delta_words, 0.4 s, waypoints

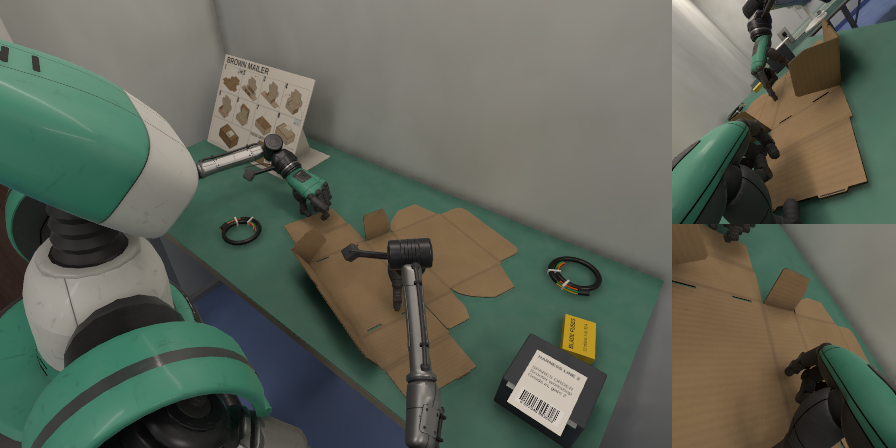R 104 653 591, 2 100 2, 17 -2 99, 65, tips 16 -10 122, 15 96 126, 6 44 74, -10 40 66, -21 39 60. L -79 660 830, 28 94 -20, -65 34 68, 31, tips 16 -15 107, 16 -78 108, 6 -44 74, -10 -40 66, -22 -39 59. Base. Camera 668, -3 63 77, 100 5 0

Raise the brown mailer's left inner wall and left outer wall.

R left 1 down 15 near 1 tipnear 2 tipleft 1 close 3t503502500i502498501m500500500r500500500l500500500 L right 4 up 7 near 7 tipnear 7 cw 2 tipright 4 close 5t504495498m500500500r500500500l501500500 B500500500
